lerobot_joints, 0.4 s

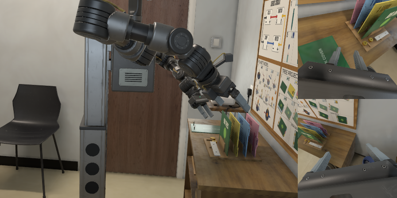R joints 63 124 -71 133 -28 11 -94, 343 -524 316, 71 25 -66, 38 -92 7, 110. L joints 64 56 -98 125 -17 -28 -102, 472 167 98, 46 -59 -66, -76 -64 4, 41. Torso joints 774. Base. Camera -36 -1546 544, 11 97 -21, 99 -10 5
{"right_j1.pos": 62.5, "right_j2.pos": 124.0, "right_j3.pos": -71.3, "right_j4.pos": 132.6, "right_j5.pos": -27.5, "right_j6.pos": 10.5, "right_j7.pos": -93.8, "right_grip.pos": 100, "left_j1.pos": 63.6, "left_j2.pos": 56.4, "left_j3.pos": -98.1, "left_j4.pos": 124.6, "left_j5.pos": -16.6, "left_j6.pos": -27.8, "left_j7.pos": -102.4, "left_grip.pos": 37, "t1.pos": 773.6, "forward.pos": 0.0, "left.pos": 0.0, "turn_left.pos": 0.0}

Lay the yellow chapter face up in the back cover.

{"right_j1.pos": 62.5, "right_j2.pos": 124.0, "right_j3.pos": -71.3, "right_j4.pos": 132.6, "right_j5.pos": -27.5, "right_j6.pos": 10.6, "right_j7.pos": -93.8, "right_grip.pos": 100, "left_j1.pos": 70.4, "left_j2.pos": 43.6, "left_j3.pos": -97.1, "left_j4.pos": 104.4, "left_j5.pos": -25.0, "left_j6.pos": 4.5, "left_j7.pos": -115.7, "left_grip.pos": 29, "t1.pos": 773.6, "forward.pos": 0.0, "left.pos": 0.0, "turn_left.pos": 0.0}
